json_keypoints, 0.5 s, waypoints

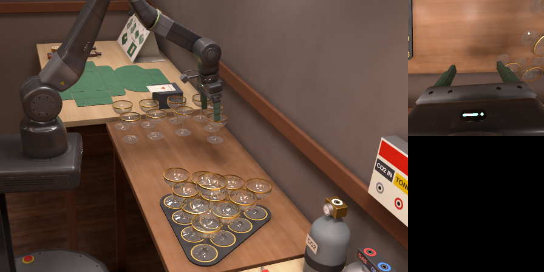R 622 69 196, 11 3 -99, -25 97 0, 96. Base. Camera 288 -1489 908, 18 87 -45, 98 -17 6
{"arm": {"points": [608.0, 65.6, 315.6, 636.2, 12.4, 196.5, 607.5, 125.2, 196.3]}, "base": [0.0, 0.0, 0.000]}

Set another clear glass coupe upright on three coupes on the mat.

{"arm": {"points": [659.9, 211.7, 255.3, 711.8, 177.6, 137.4, 641.3, 270.1, 136.9]}}
